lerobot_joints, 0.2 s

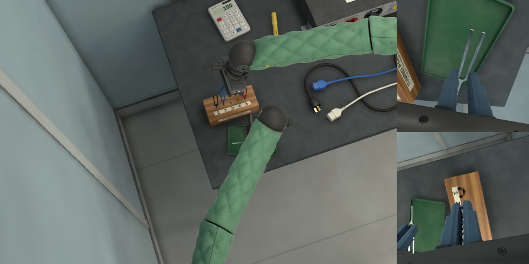R joints -37 132 30 96 -52 54 -21, 835 -404 161, 24 23 -94, 69 -72 0, 4. L joints 94 -5 -89 85 77 -97 120, 707 -324 60, 28 11 -95, -50 86 -5, 14. Torso joints 512. Camera 475 179 1757, 22 -26 -94, -89 -45 -8
{"right_j1.pos": -37.5, "right_j2.pos": 132.3, "right_j3.pos": 30.3, "right_j4.pos": 96.5, "right_j5.pos": -51.7, "right_j6.pos": 54.5, "right_j7.pos": -20.6, "right_grip.pos": 3, "left_j1.pos": 94.4, "left_j2.pos": -5.0, "left_j3.pos": -88.8, "left_j4.pos": 85.2, "left_j5.pos": 77.4, "left_j6.pos": -97.3, "left_j7.pos": 119.7, "left_grip.pos": 13, "t1.pos": 511.9}

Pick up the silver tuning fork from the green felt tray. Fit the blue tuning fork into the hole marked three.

{"right_j1.pos": -36.6, "right_j2.pos": 132.0, "right_j3.pos": 30.4, "right_j4.pos": 96.3, "right_j5.pos": -51.3, "right_j6.pos": 55.6, "right_j7.pos": -21.0, "right_grip.pos": 0, "left_j1.pos": 93.0, "left_j2.pos": -2.7, "left_j3.pos": -86.2, "left_j4.pos": 85.5, "left_j5.pos": 77.8, "left_j6.pos": -93.5, "left_j7.pos": 124.0, "left_grip.pos": 0, "t1.pos": 514.3}
